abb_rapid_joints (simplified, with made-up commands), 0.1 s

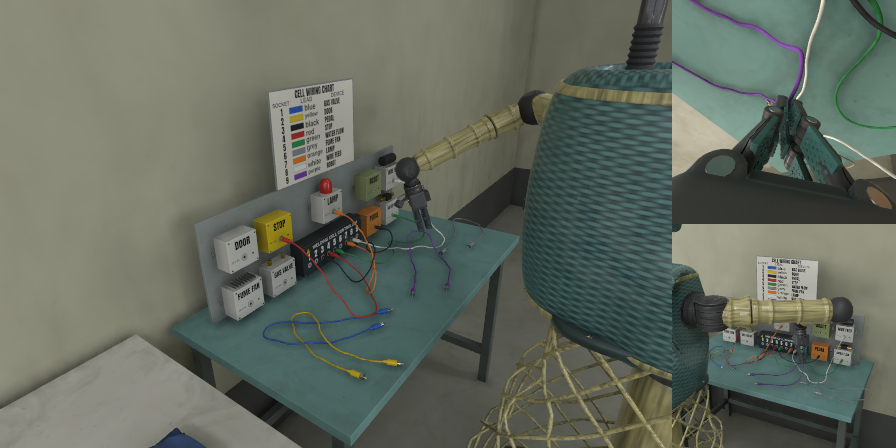R joints 91 58 65 105 -93 -84 6, 641 -387 117, -24 -19 -95, 66 -75 -1, 4. Torso joints 753. Base. Camera -26 971 775, 58 -71 -40, -79 -61 -3
MoveAbsJ [90.9,57.8,65.2,104.7,-93.3,-84.3,5.7], v10, fine, tool0;
g_MoveTo 4.0;
Set_torso [753.2];
Set_base [0.0,0.0,0.0];

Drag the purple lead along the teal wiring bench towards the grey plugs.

MoveAbsJ [87.2,56.8,66.0,100.7,-95.4,-82.1,2.7], v300, fine, tool0;
g_MoveTo 0.0;
Set_torso [756.4];
